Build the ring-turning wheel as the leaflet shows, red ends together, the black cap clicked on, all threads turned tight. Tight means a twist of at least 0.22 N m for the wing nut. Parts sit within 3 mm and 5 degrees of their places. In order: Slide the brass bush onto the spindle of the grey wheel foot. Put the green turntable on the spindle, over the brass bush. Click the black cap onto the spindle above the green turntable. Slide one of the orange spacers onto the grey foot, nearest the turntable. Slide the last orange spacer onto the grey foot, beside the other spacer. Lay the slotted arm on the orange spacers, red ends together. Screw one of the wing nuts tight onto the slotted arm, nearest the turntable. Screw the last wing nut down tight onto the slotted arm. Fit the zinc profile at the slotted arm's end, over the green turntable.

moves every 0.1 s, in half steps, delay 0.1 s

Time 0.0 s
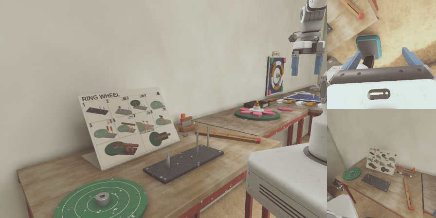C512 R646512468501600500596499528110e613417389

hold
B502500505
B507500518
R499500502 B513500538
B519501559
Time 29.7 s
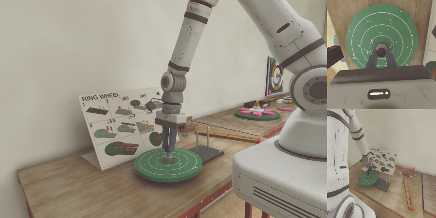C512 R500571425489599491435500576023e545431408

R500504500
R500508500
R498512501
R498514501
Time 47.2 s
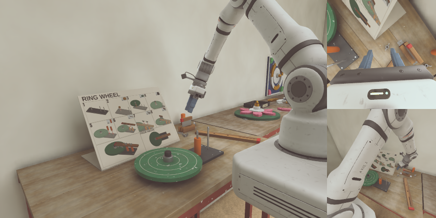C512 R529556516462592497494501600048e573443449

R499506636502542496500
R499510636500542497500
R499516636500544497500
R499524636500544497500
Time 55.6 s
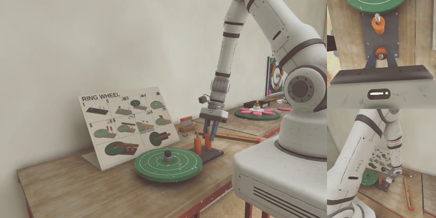C512 R543577462474594478435500576025e572436440

hold
R500500500
R500500500500500500500
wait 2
R500500500500500500535
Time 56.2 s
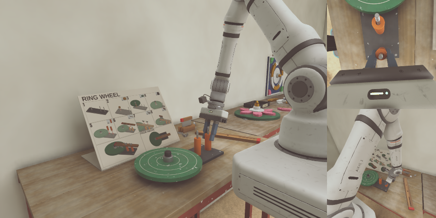C512 R543577462474594478435500576025e572436440

hold
hold
hold
hold
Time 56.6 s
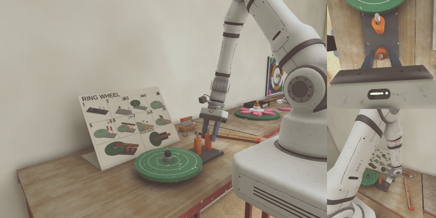C512 R543577462474594478435500576048e572436440

hold
hold
hold
R500494500
R500482500
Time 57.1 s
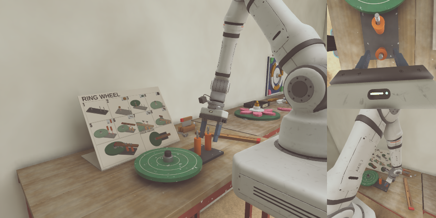C512 R543577462474594478435500576060e572436440

R500462500
R500438500
R506426508500506497500
R525434531504518495500
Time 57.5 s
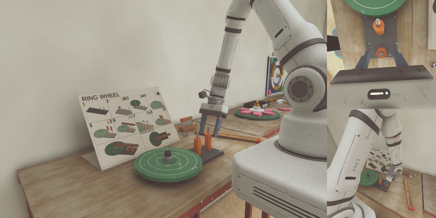C512 R543568462474594478435500576060e575430432

R543456558504532492500
R557482577506546491500
R563506585505554487500
R563524585506558484500
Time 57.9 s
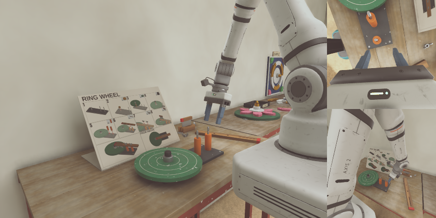C512 R551560472475596486451500587060e580427429

R562538581506558484500
R560548578503558483500
R559552573503558483500
R554554569500558483500
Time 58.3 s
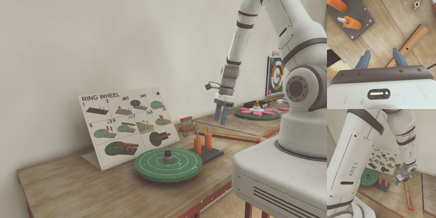C512 R565568491483599498495501600060e584434441

R549552558498560484500
R541546547496558483500
R533536536496554483500
R523526525496544488500
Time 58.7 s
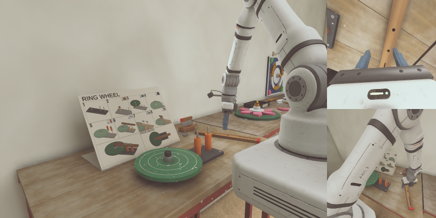C512 R575578502495600501535501594060e584443451

R514516517497530492500
R507508507499516496500
hold
hold
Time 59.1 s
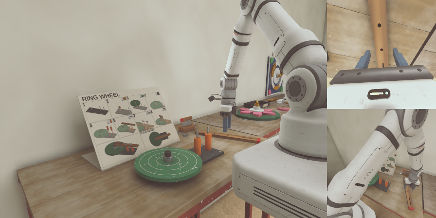C512 R578581505500600500552500585060e584445453

hold
R497514502500498500500
R495528503
R495536503
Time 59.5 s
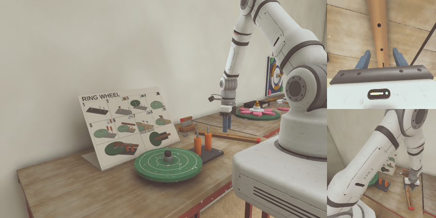C512 R577582505500600500551500586060e583447455

R497530502500498500500
R498526501
R498524501
R500516500
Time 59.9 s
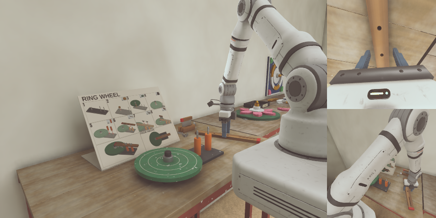C512 R576589506500600500551500586060e583451458

hold
hold
hold
hold
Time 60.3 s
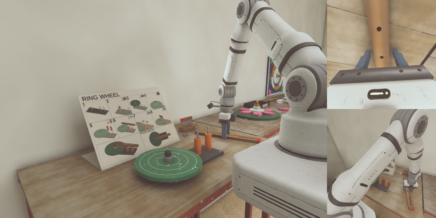C512 R576590506500600500551500586060e583451458

R500500500500500500460
R500500500500500500460
R500500500500500500460
R500500500500500500460
R502500499500500500460
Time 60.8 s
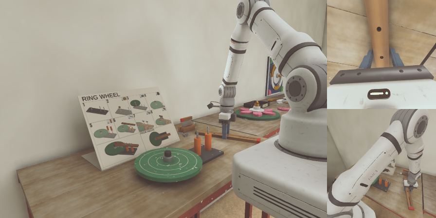C512 R576590506500600500551500586040e583451458

R502500499500500500460
hold
hold
R500490500
R499472498500502500500
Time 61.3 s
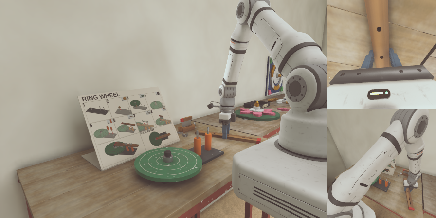C512 R577590505500600500551500586040e583451458

R490448490500514500500
R476428473500534500500
R459416453500554500500
R446412435498570501500
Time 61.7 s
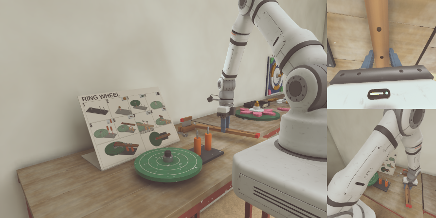C512 R572577501500600500568500573040e581441449

R439414425498578501500
R436418420497580500500
R431424417497580500500
R427434412498582501500
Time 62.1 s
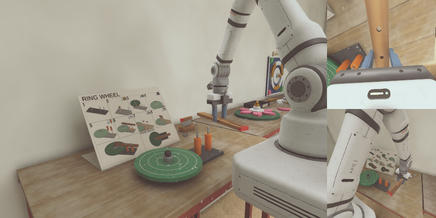C512 R559560485500600500596500527040e577428430

R424450407500582500500
R419466403500582500500
R418480401498582501500
R419492403498582501500
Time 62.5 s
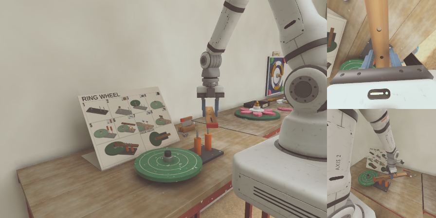C512 R543552466501600501595500470040e574422414

R432508418498578501500
R452528443498572501500
R474538470498556501500
R489536488498532501500
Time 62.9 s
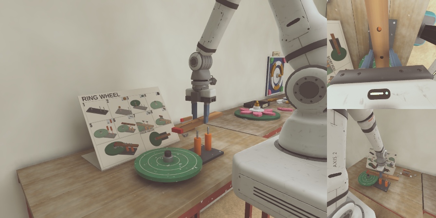C512 R533557453500600500570500428040e568422411

R497524495500512500500
hold
R500502500
R500500500
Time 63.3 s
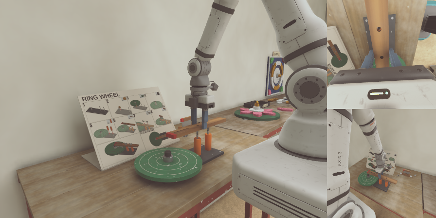C512 R532560453500600500566500425040e566424413

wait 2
R501502502
R500506503
R500510503
R500512500
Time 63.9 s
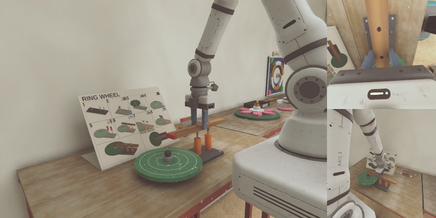C512 R532561453500600500566500425040e565424414

R502516499
R502522499
R500528500
R500532500
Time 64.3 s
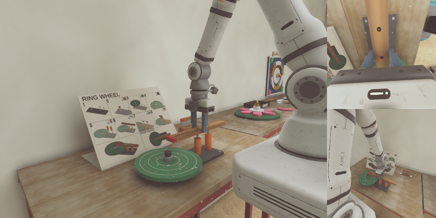C512 R533565453500600500566500425040e563426417

R500526500
R500526500
R500526500
hold
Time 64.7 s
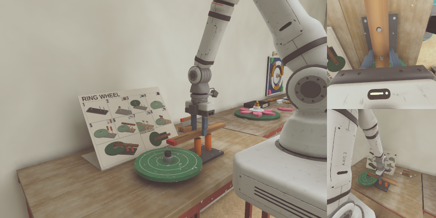C512 R532568453500600500566500425040e561428419

hold
R500506500
R500500500
R499498498
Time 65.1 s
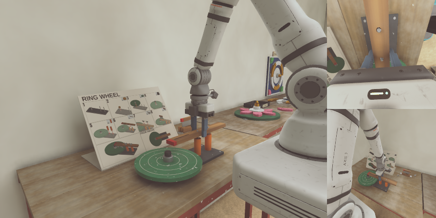C512 R532568453500600500566500425040e561428419

hold
hold
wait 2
R500502500
R500506500
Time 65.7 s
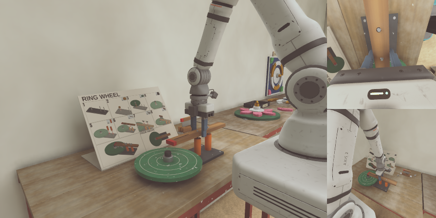C512 R532568453500600500566500425040e561428419

R500510500
R500510500
R502508499
R502508499
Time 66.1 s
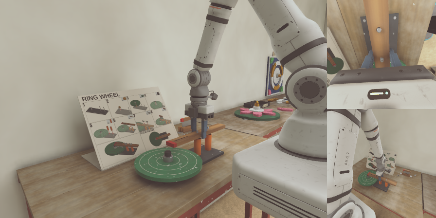C512 R532570453500600500566500425040e560429420

R500508500
R500508500
R500506500
hold
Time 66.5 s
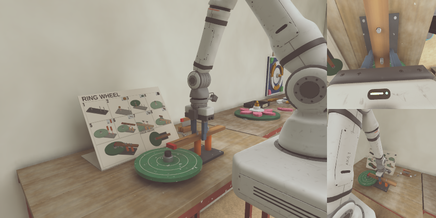C512 R532572453500600500566500425040e559429422

hold
R500500500
hold
hold
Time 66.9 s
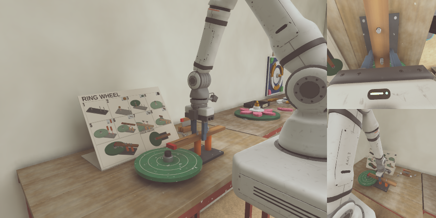C512 R532572453500600500566500425040e559429421

hold
R500500500500500500519
hold
hold
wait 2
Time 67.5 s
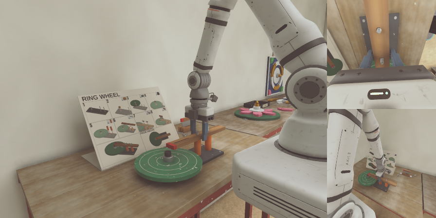C512 R532572453500600500566500425055e559430422

hold
R500494500
R502480499
R502460503
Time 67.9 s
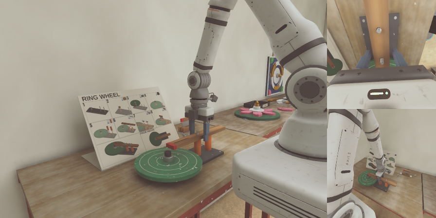C512 R532571453500600500566500425059e560429420

R503438510500498500500
R504432534500496500500
R508448570500490500500
R513472604500486500500
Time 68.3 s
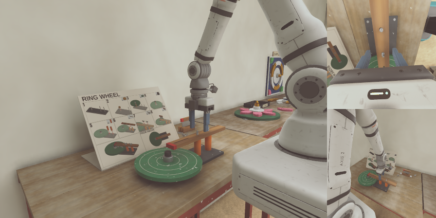C512 R533559457500600500567500426059e567424416

R514492620500484500500
R514498623500484500500
R513500621500484500500
R504504620500484500500
